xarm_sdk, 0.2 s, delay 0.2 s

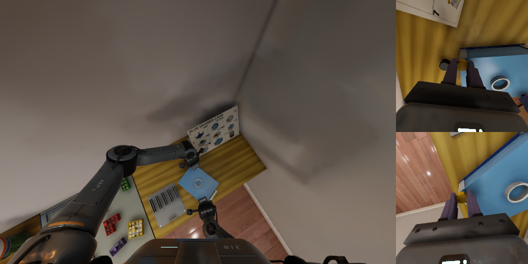R 98 -40 917, 0 0 -100, 92 40 0, 25. L 342 35 918, 0 0 -100, -79 -62 0, 25. Base. Head 0 69. Camera 216 0 1845, 36 0 -93, 0 -100 0
right.set_servo_cartesian([98.5, -40.1, 916.6, 179.9, 0.0, 113.7])
right.set_gripper_position(224)
left.set_servo_cartesian([342.0, 35.3, 917.6, -179.8, 0.2, -51.8])
left.set_gripper_position(224)
base.move(0.0, 0.0, 0.0)
head.move(0.0, 68.7)

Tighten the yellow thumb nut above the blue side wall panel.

right.set_servo_cartesian([98.4, -40.3, 916.6, 179.9, 0.0, 124.6])
right.set_gripper_position(0)
left.set_servo_cartesian([341.9, 35.5, 917.5, -179.8, 0.2, -51.8])
left.set_gripper_position(0)
